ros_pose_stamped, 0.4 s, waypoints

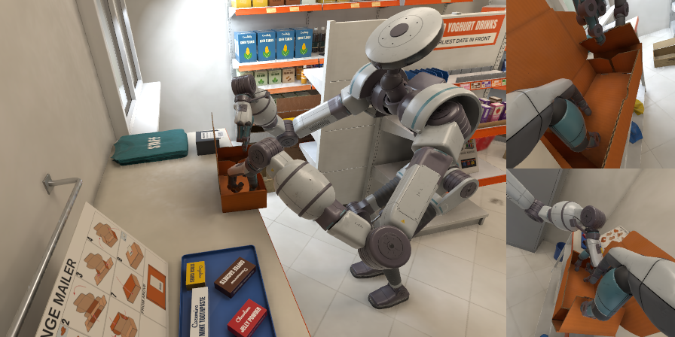R 711 -100 945, 7 18 -98, 34 92 19, 28, tips 21 24 153, 22 91 155, 9 54 93. L 762 59 823, 0 -1 -100, -68 73 -1, 26, tips 21 -26 153, 22 -90 155, 9 -54 93. Base. Camera 916 1000 1509, -18 -84 -52, -97 23 -3
right_pose: {position: {x: 0.7111, y: -0.1003, z: 0.9449}, orientation: {x: 0.173, y: 0.980, z: 0.094, w: 0.019}}
right_gripper: {position: 0.0280}
right_thumb: {thumb_x: 0.0211, thumb_y: 0.0242, thumb_z: 0.1532}
right_index: {index_x: 0.0218, index_y: 0.0911, index_z: 0.1549}
right_middle: {middle_x: 0.0087, middle_y: 0.0542, middle_z: 0.0929}
left_pose: {position: {x: 0.7620, y: 0.0589, z: 0.8231}, orientation: {x: 0.367, y: -0.930, z: 0.006, w: 0.002}}
left_gripper: {position: 0.0260}
left_thumb: {thumb_x: 0.0214, thumb_y: -0.0260, thumb_z: 0.1529}
left_index: {index_x: 0.0218, index_y: -0.0905, index_z: 0.1546}
left_middle: {middle_x: 0.0088, middle_y: -0.0543, middle_z: 0.0932}
base: {forward: 0.0000, left: 0.0000, turn_left: 0.000}

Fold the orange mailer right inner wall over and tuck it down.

right_pose: {position: {x: 0.7098, y: -0.0459, z: 0.9265}, orientation: {x: 0.045, y: 0.994, z: 0.102, w: 0.005}}
right_gripper: {position: 0.0266}
right_thumb: {thumb_x: 0.0220, thumb_y: 0.0261, thumb_z: 0.1532}
right_index: {index_x: 0.0216, index_y: 0.0916, index_z: 0.1547}
right_middle: {middle_x: 0.0087, middle_y: 0.0541, middle_z: 0.0934}
left_pose: {position: {x: 0.7620, y: 0.0596, z: 0.8067}, orientation: {x: 0.367, y: -0.930, z: 0.006, w: 0.004}}
left_gripper: {position: 0.0294}
left_thumb: {thumb_x: 0.0214, thumb_y: -0.0231, thumb_z: 0.1549}
left_index: {index_x: 0.0209, index_y: -0.0910, index_z: 0.1549}
left_middle: {middle_x: 0.0087, middle_y: -0.0543, middle_z: 0.0933}
